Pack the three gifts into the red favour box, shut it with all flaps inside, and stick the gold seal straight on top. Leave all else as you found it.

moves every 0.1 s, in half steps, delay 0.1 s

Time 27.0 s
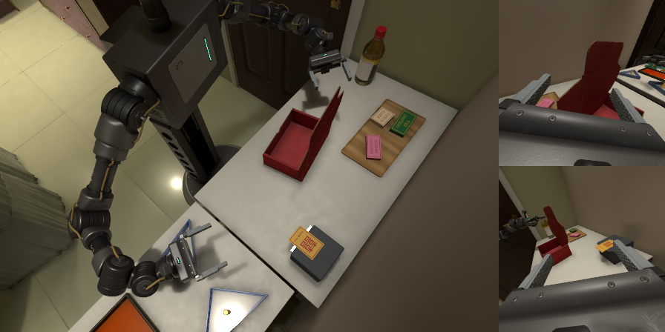C563 R454701288590507543542505410110e349700308 L554694426517507402402510484110e508707543

hold
R500496500 L500496500
R500484500e500486500 L500484500e500486500
R500470500e500468500 L500470500e500468500
R500456500e500456500 L500456500e500456500
R498448501e500454500 L498448501e503452501
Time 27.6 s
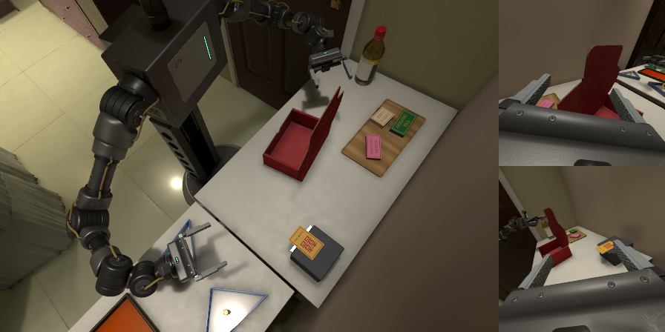C563 R454698288590507543542505410110e349697308 L555692425517507402402510484110e508704543

R498446501e500454500 L498446501e503452501
R501450502e500454500 L500450500e503452501
R500454500e500454500 L500456500e500456500
R500454500e500454500 L500454500e500456500
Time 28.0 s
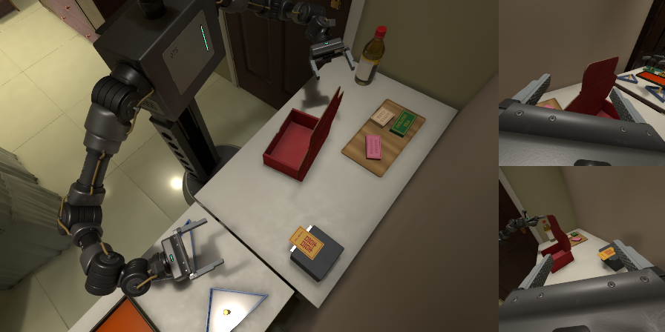C563 R453688288590507543542505410110e349688308 L554682425516507402402510484110e509694543

R500458500e500456500 L500456500e500456500
R500458500e500456500 L501458502e500456500
R500458500e500458500 L501460502e498458501
R500458500e500458500 L500458500e500458500
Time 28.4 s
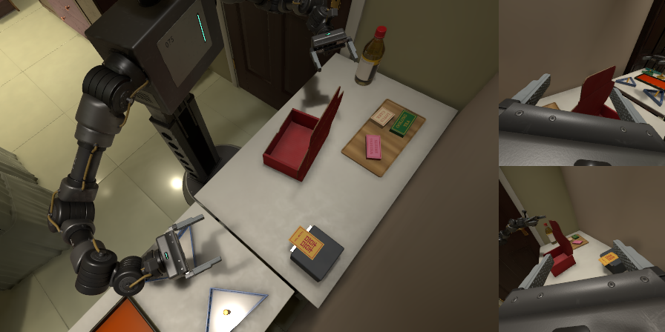C563 R454678288590507543542505410110e349678308 L554671425516507402402510484110e509685543

R500462500e501458502 L500462500e497460499
R500476500e501464502 L500474500e495468498
Le496484500
hold
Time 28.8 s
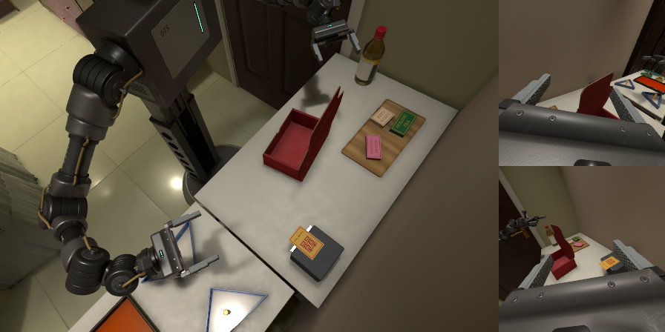C563 R454670288590507543542505410110e349670308 L555664426517507402402510484110e508677543

R500498500
hold
hold
hold
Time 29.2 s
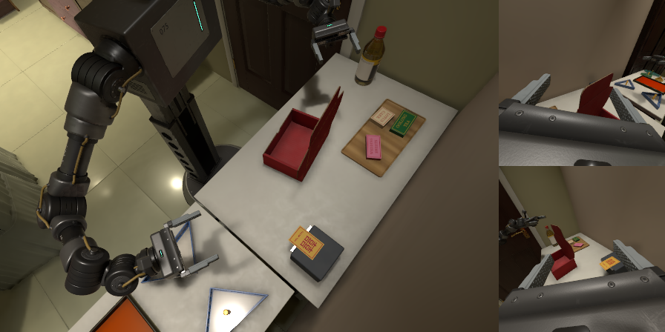C563 R454670288590507543542505410110e349669308 L555664425516507402402510484110e508677543

L499500503 B500500499
R497500499 L498500505 B501500497
R495500498 L499500507500498500500 B501500495
R490500498500502500500 L498500510 B501500492
R488500497 L497500512500498500500 B502500489
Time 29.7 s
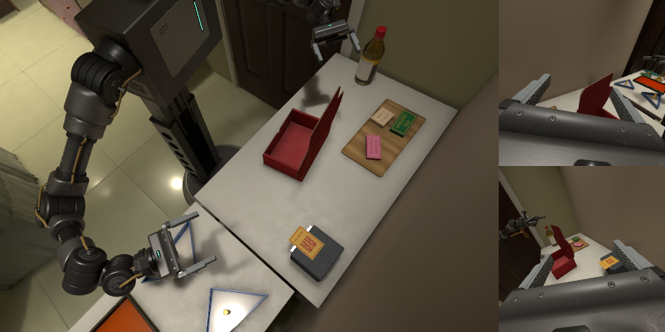C563 R452670288591507542541505409110e347669308 L554664425516507402402510485110e509676543

R485500496500504500500 L495498518500498500500 B503500487
R487500495 L498498523500496500500 B503500485
R490500498 L499500529500494500500 B503500483
R490498498500502500500 L497500535500494500500 B504500482
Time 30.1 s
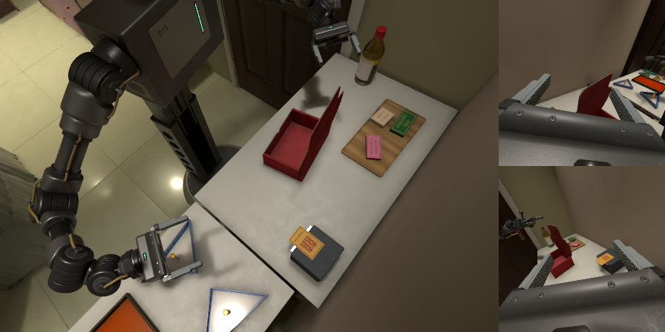C563 R445670285593507536536505407110e341670312 L554664423514507401401510486110e511675542

R490498498 L495500540500494500500 B504500481
R491500500 L496500542500492500500 B504500479
R493500499500502500500 L496500544500492500500 B505500478
R493500499 L496500546500492500500 B505500477
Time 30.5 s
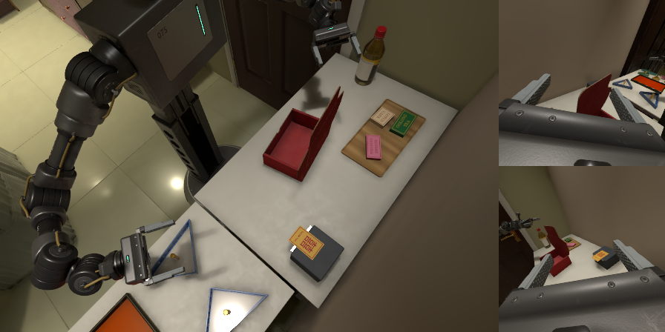C563 R435670282595507530530505405110e334669316 L554664421513507401401510487110e513672543

R495500498 L496500548500492500500 B505500477
L498498552500490500500e457488540 B505500476
L496498553500490500500e453490540 B505500476
L496500553500490500500e453488540 B504500477
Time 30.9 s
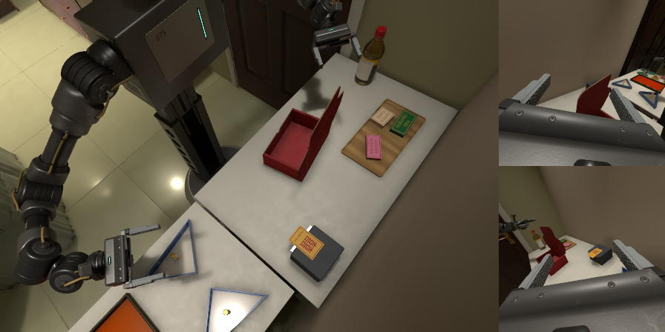C563 R424670279597507522522505403110e327669321 L554664420513507401401510488110e515668543

L497500555500490500500e453486540 B504500478
R503500501 L497500555498490501500e452488538 B504500479
R504498500 L498500552497492499500e453488536 B504500480
R506500499 L499500549499492498500 B504500481
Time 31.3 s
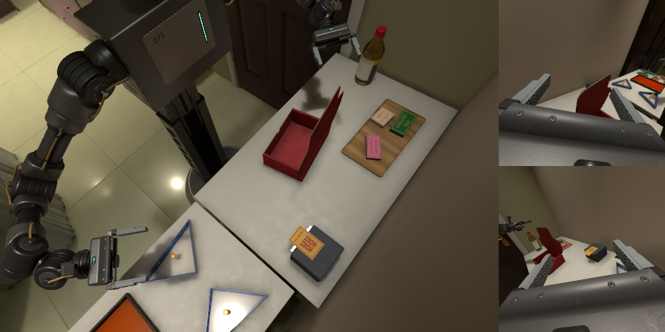C563 R414670277599507515515505401110e320670326 L554664420513507401401509488110e514666544

R507500501500498500500 L499500545500492500500 B504500483
R509500500 L499500540500492500500 B503500486
R509500500500498500500 L500500538500492500500 B502500488
R509500500500498500500 L499500536500494500500 B502500489
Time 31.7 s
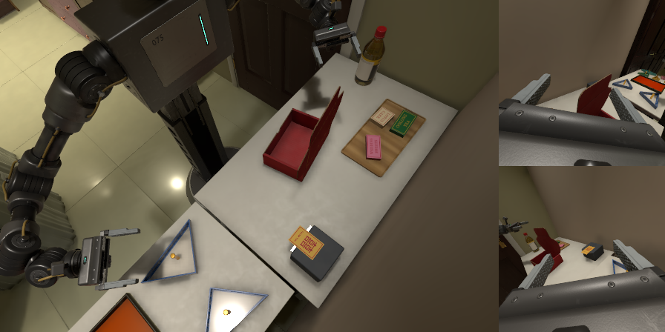C563 R409670276599507511511505401110e316670329 L554664421514507401401510487110e511664544

R509498500 L499500529500494500500 B502500491
R511500499500498500500 L500500522e478490515 B501500494
R515500499 L502500519500496500500
R515500499500498500500 L501500517 B501500499
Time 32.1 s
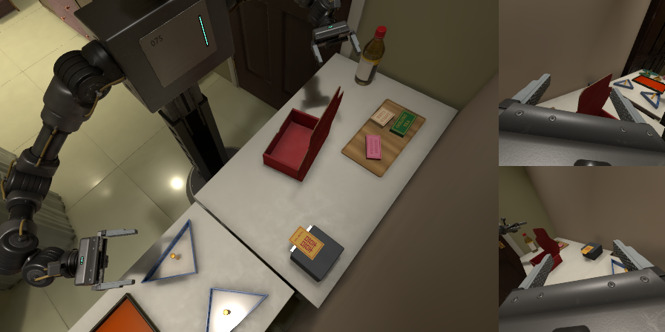C563 R407670276599507510510505401110e315669330 L554664423515507401402510486110e508663544

R512500501500498500500 L501500515500498500500 B501500499
L501500511500498500500 B500500497
R500500500 L499500507 B500500496
R494498501 L495498509500498500500 B501500494
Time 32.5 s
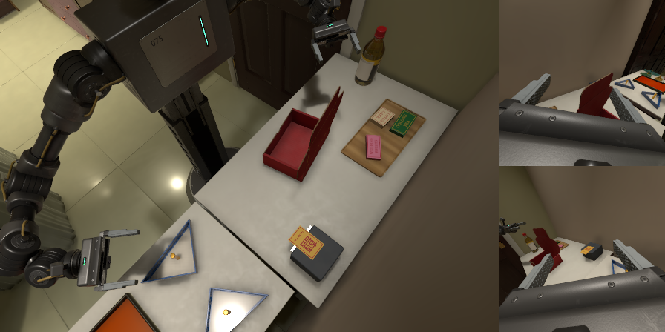C563 R409670276599507511510505401110e316669329 L555664425516507402402510485110e506662545

R492498502 L497500512 B502500493
R491500500500502500500 L500500513500498500500 B502500491
R493500499 L501500515500496500500 B502500490
R494500501 L499500521 B502500489
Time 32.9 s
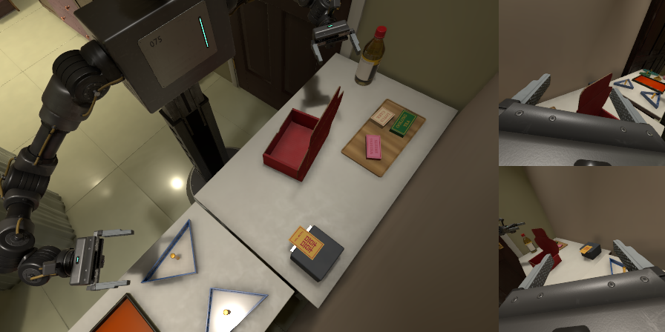C563 R404670276599507508507505400110e313669331 L554664424515507401402510486110e506662544

R494500501 L496500524500496500500 B503500488
R494500501500502500500 L497500526500496500500 B503500487
R494500501 L498500528500494500500 B503500486
R494500501 L499500531500494500500 B503500485
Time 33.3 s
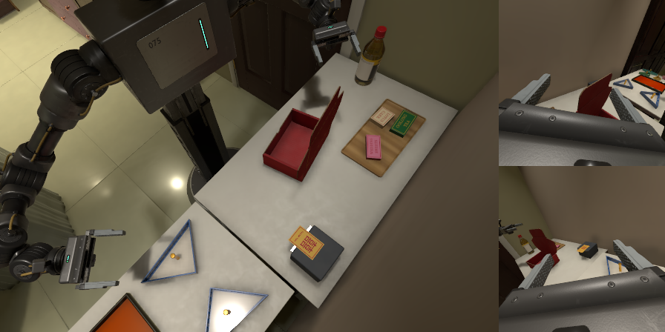C563 R397670275600507503503505400110e310669335 L554664423514507401401510486110e505662542

R494500501 L496500533500494500500 B503500484
R496500500 L497500535500494500500 B503500483
R496500500 L498498537500494500500 B504500483
R496500502500502500500 L498500538500494500500e459484517 B504500483
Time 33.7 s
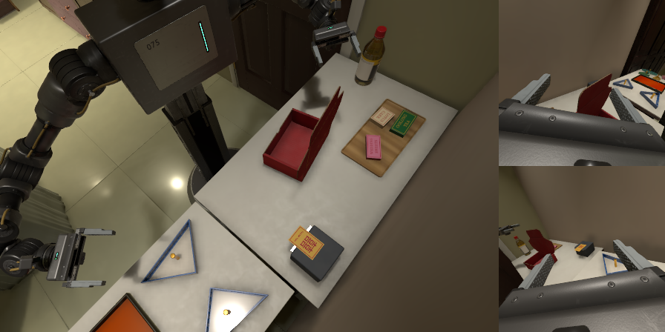C563 R390670276600507499498505400110e305669340 L554664422514507401401510487110e504660540

L498500538500492500500e455486517 B503500482
R500500500 L499500540500492500500e454488515 B503500482
L496500544498492501500e455488513 B504500483
L498500543498494501500e455490513 B504500483
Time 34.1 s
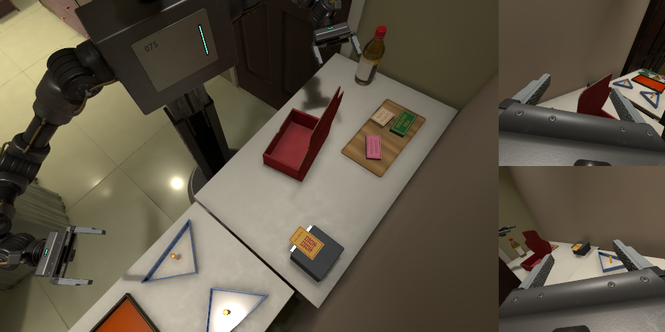C563 R382670276599507492492505400110e301669346 L554664421514507401401510487110e501658538

L499500540500494500500e452494512 B503500483
L498500538500492500500e453494509 B503500483
L497500539500492500500e450500506 B503500484
R503500501 L497500539500494500500e451506504 B503500484
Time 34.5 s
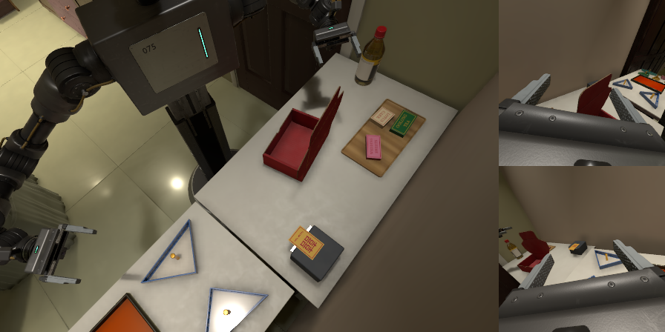C563 R374670277599507487486505401110e298669350 L554664422514507401401510487110e498656535

R504500500 L498500538500494500500e454508502 B503500485
R505500497500498500500 L499500536500494500500e457506503 B503500487
R505498497 L500500533500494500500e459504502 B503500488
R505500497 L499500531500494500500e462502500 B503500489
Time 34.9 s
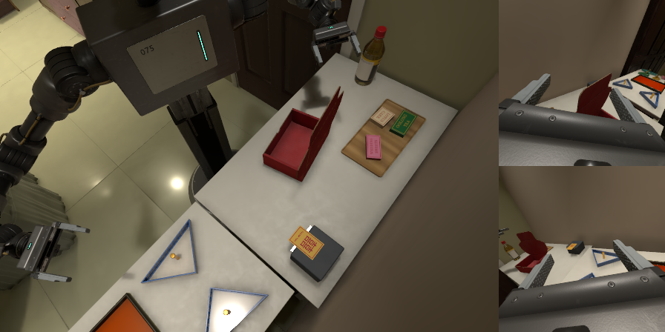C563 R369670278598507483483505402110e295670354 L554664423514507401401510487110e493657531

R506500499 L499500527500494500500e467502500 B502500490
R506500499500498500500 L499500525500496500500e471502500 B501500491
R506500499 L498498523500496500500e474500501 B501500493
R505500497 L499500521500496500500e477498502 B502500494
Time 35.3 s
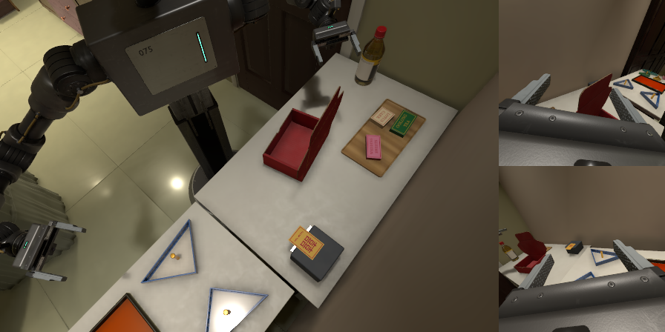C563 R366670278598507481481505402110e293669356 L554664423515507401401510486110e490657529

R507500497 L499500516e480500501 B501500496
R507500497500498500500 L502500513500498500500 B501500497
R508500498 L501500511500498500500
R508498498 L502500508500498500500
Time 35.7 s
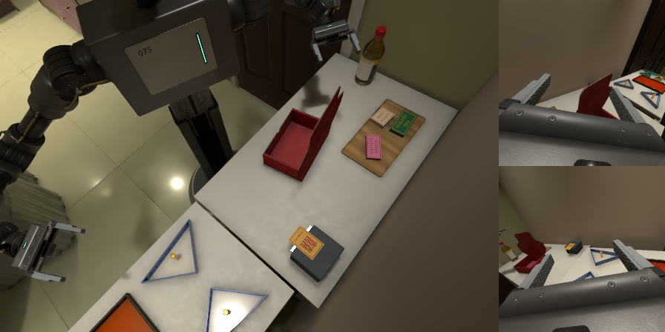C563 R366670278598507481480505402110e293669356 L554664424515507401402510485110e487657527

R508500498 L501500506
hold
hold
hold
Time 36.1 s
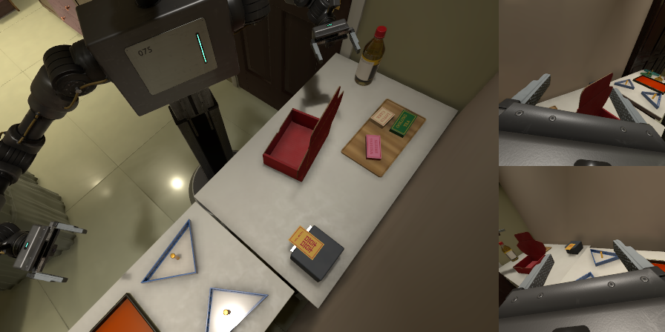C563 R367670277598507481481505402110e293669355 L554664426516507402402510484110e486657527

hold
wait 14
L529534501512496507500e521526488
L560570505523490516495e545550474
L578586505529486519500e559562465
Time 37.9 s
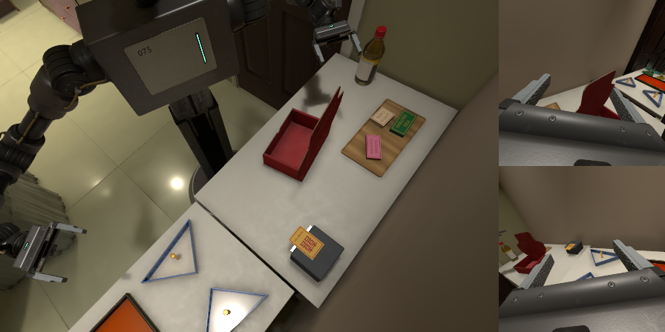C563 R367670277598507481481505402110e293669355 L556666426517510402402509484110e488658527

L578588505529486519500e563560461
L576586506531486518500e567554459
L574586507531484518500e569530467
L570586507530484517500
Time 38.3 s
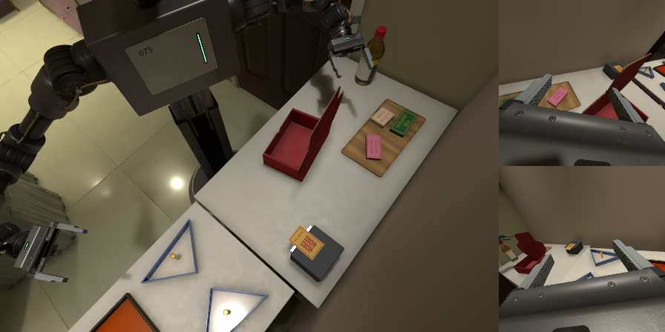C563 R367670277598507481481505402110e293669355 L574686427524535409403499474105e500671519

L568588508530484517500
L570590507530482517500
L568590508528480518500
L563590507527480516500
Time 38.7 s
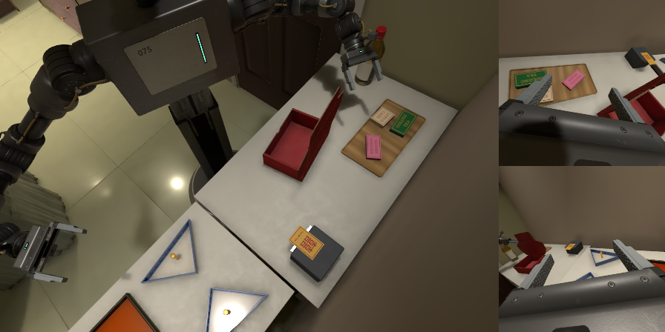C563 R367670277598507481481505402110e293669355 L588704428528555422408494462105e514671514

L561590507529480515500
L561592507529480515500
L561592507528478513500
L559592507528478513500
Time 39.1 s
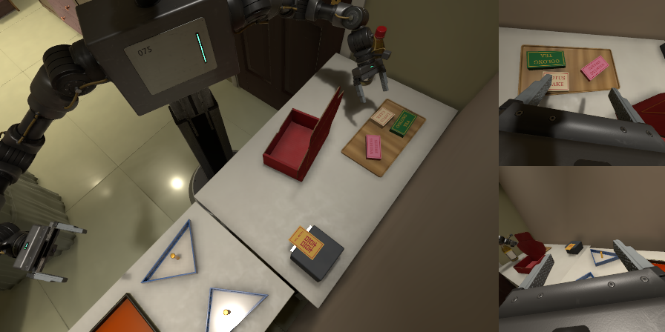C563 R367670277598507481481505402110e293669355 L601723429531573439415493449105e527671508

L560592509528478513500
L560590509528478511500
L557582508527478509500
L536552505518486505500
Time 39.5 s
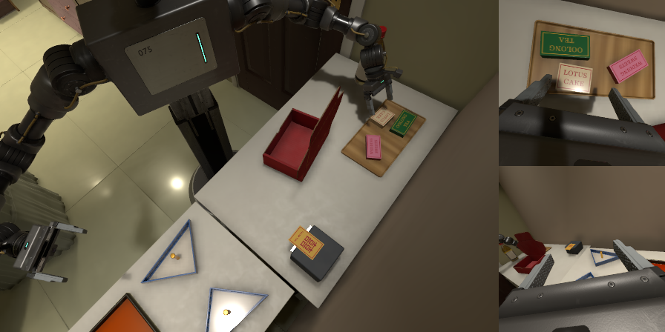C563 R367670277598507481481505402110e293669355 L613742431532585459424497435105e540672497

L513518500507494501500
L498502501
hold
hold
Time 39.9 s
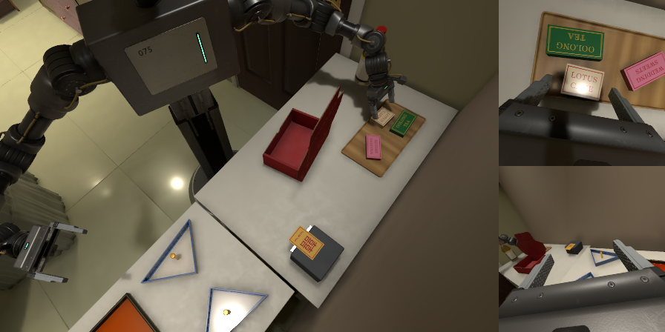C563 R367670277598507481481505402110e293669355 L616747431533588465427500432105e545672492

hold
hold
L501502497
hold
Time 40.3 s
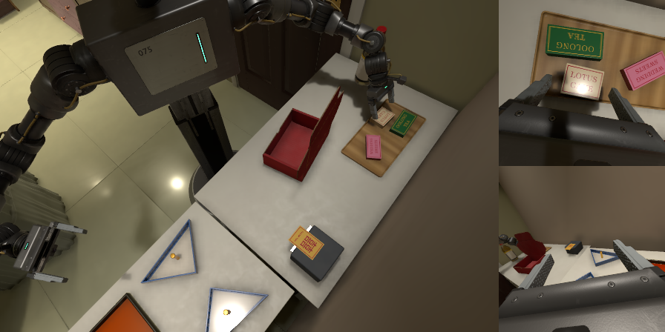C563 R367670277598507481481505402110e293669355 L616747431533588465427500432105e545672492

hold
hold
hold
L504520494500502500494
L505540487
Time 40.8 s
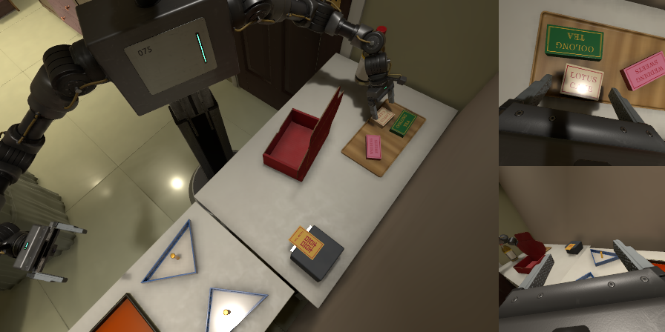C563 R367670277598507481481505402110e293669355 L616747431533588465427500432105e545673492

L505550487
L505542493
L504524498
L500508500
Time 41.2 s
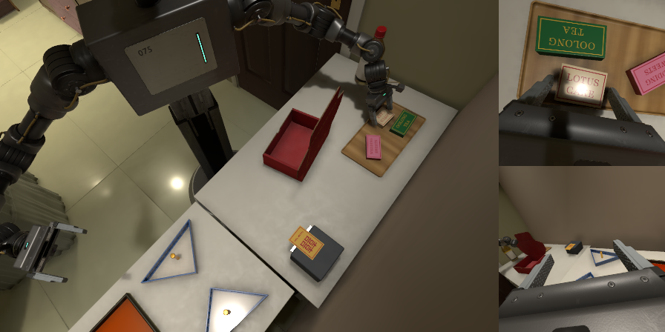C563 R367670277598507481481505402110e293669355 L617756429532588465426500432099e546676487

hold
L498500501500500500480
hold
hold
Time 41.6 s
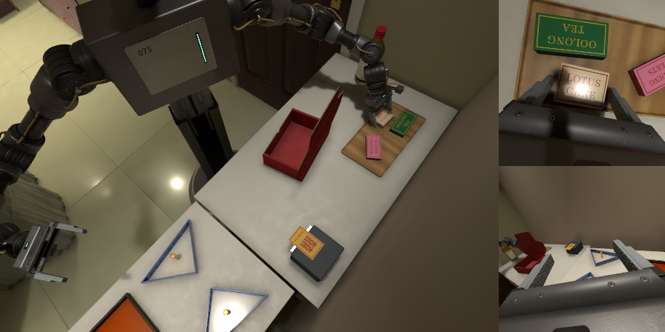C563 R367670277598507481481505402110e293669355 L617757429533588465426500432099e546676486

hold
L500496500
L500472500
L502448499500500500496e506482517
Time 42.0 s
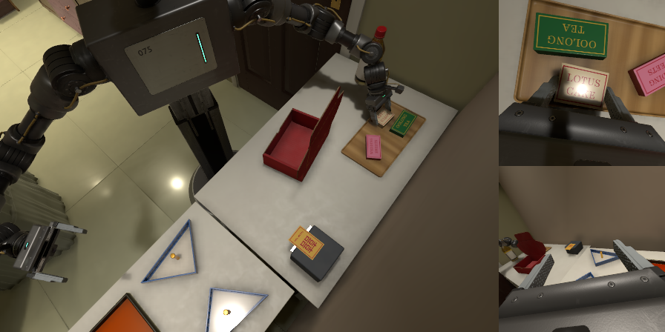C563 R367670277598507481481505402110e293669355 L617757429532588465426500432082e546676486

L502448499e505482515
L500462500e504488509
L500480500
hold
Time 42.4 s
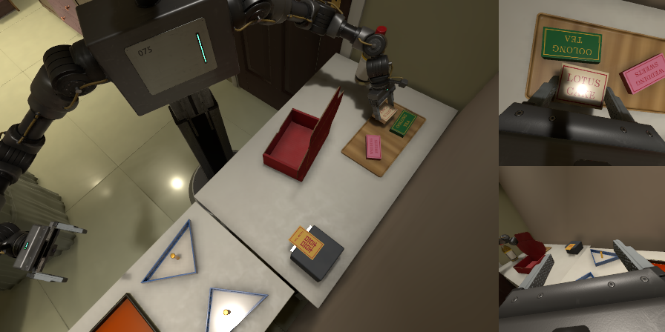C563 R367670277598507481481505402110e293669355 L618747429533588465427500432082e547673490

hold
hold
hold
L498498501
L499498503
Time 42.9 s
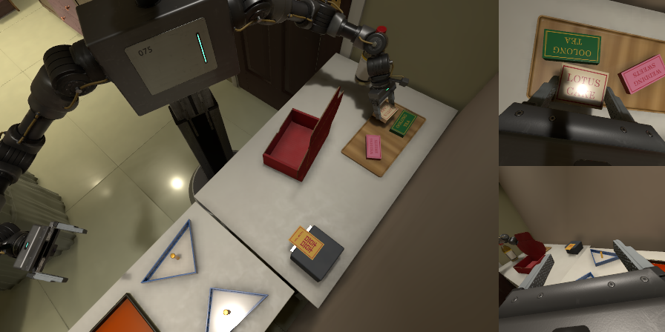C563 R367670277598507481481505402110e293669355 L618747429532588465426500432082e547673490

hold
hold
hold
L455492513503512501500
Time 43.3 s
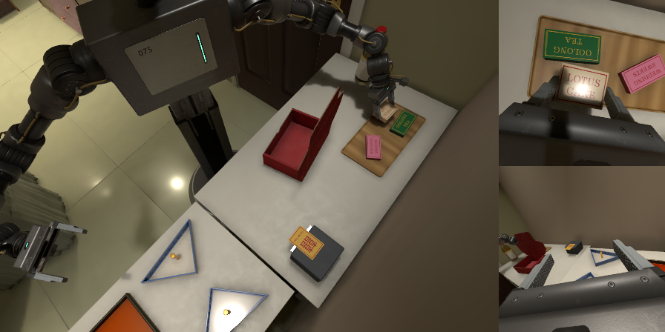C563 R367670277598507481481505402110e293669355 L618747429532588465426500432082e547673490

L410484525506526504500
L384478531506534504500
L385476528506534504500e452478563
L385476524506534504500
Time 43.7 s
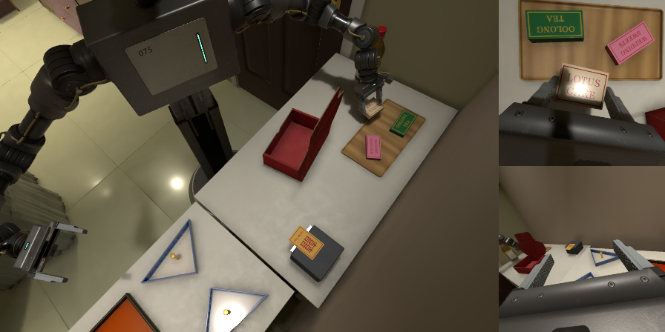C563 R367670277598507481481505402110e293669355 L603744433526589464418501443082e541669499

L385476519504534505500
L389474513504534503500
L387472510504534503500e455480539
L384470502502534504500e448500529
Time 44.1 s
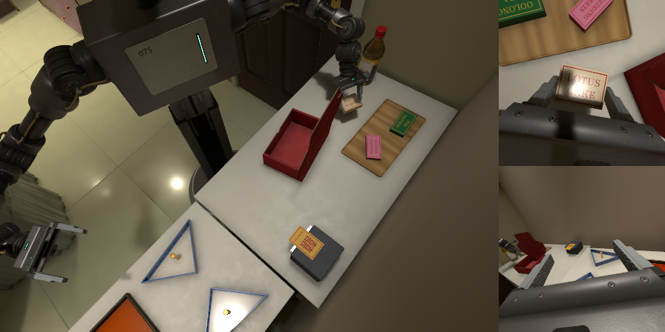C563 R367670277598507481481505402110e293669355 L578738438515591462406502467082e531664510

L385468495502534504500e453506522
L388470483501534502500e473496517
L392470469499534503500e492488511
L396474454497534504500
